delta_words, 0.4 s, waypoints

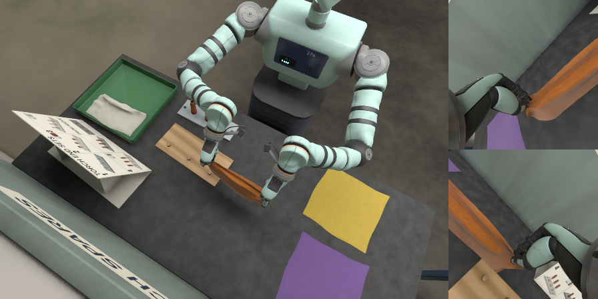R -35 826 336, 0 100 0, -51 0 -86, 0, tips 13 23 105, 17 35 103, 3 36 104. L 148 826 223, 0 100 0, 51 0 86, 0, tips 9 -39 102, 18 -44 105, 3 -51 104. Base. Camera 1028, 2 91 42, 100 -2 0

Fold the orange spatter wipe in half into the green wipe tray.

R away 1 tipaway 0t502529489i498487492m501494496 L right 0 tipaway 0t506480490i498518491m501507497 B479406500
